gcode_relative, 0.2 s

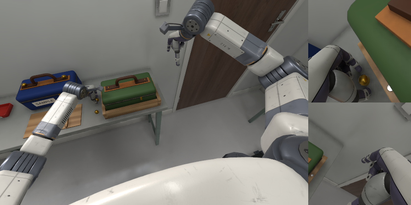R 598 -266 284, 0 0 -100, 100 0 0, 72, tips 15 -12 123, 16 105 124, 6 44 74, -10 40 66, -22 39 60. L 687 178 16, 0 0 -100, -99 10 0, 23, tips 15 -21 125, 15 -73 125, 6 -44 74, -10 -40 67, -21 -39 60. Base. Camera 120 -22 633, 56 -18 -81, -30 -95 0

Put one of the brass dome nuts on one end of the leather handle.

T1 G91 G1 X0.0 Y0.0 Z0.0 A0.0 B0.0 C0.0 S71.7
T2 G91 G1 X0.2 Y0.2 Z-2.5 A0.0 B0.0 C0.0 S22.1
